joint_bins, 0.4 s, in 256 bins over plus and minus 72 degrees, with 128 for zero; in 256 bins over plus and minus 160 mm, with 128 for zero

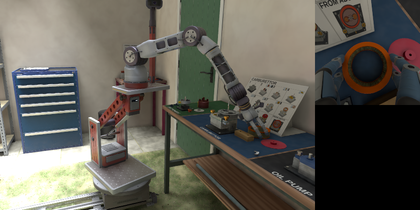R joints -17 68 75 66 19 -4, 937 304 28, 34 42 -84, 77 -63 0, 102, tips 19 -59 148, 18 58 148, -18 58 148, -18 -60 148. Torso joints 520. Base. Camera 1515 -885 473, -75 62 -25, 63 77 1

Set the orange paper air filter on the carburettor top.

128 125 130 124 129 132 175 128 128 128 128 128 128 128 128 128 128 128 128 128 128 128 128
